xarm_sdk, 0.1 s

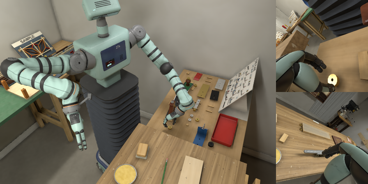R 397 -467 420, 0 0 -100, 87 -50 0, 81, tips 13 -10 103, 18 89 104, 3 90 105. L 428 102 43, 0 0 -100, 51 86 0, 37, tips 12 -15 105, 20 -64 105, 6 -65 105. Base. Camera 946 -677 1081, -55 54 -63, 72 69 -5
right.set_servo_cartesian([397.5, -466.8, 419.7, 180.0, -0.3, 60.2])
right.set_gripper_position(850)
right.move_thumb(12.6, -10.3, 103.3)
right.move_index(17.8, 89.0, 104.3)
right.move_middle(3.4, 89.6, 105.3)
left.set_servo_cartesian([427.6, 102.1, 43.0, -179.9, 0.0, 149.6])
left.set_gripper_position(393)
left.move_thumb(12.4, -14.6, 104.7)
left.move_index(19.7, -64.2, 105.5)
left.move_middle(5.8, -64.6, 105.5)
base.move(0.0, 0.0, 0.0)

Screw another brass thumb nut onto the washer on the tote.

right.set_servo_cartesian([397.6, -466.6, 419.7, 180.0, -0.2, 60.2])
left.set_servo_cartesian([428.1, 102.4, 42.5, -180.0, 0.1, 149.6])
left.set_gripper_position(396)
left.move_thumb(12.3, -14.3, 104.8)
left.move_index(19.7, -64.4, 105.5)
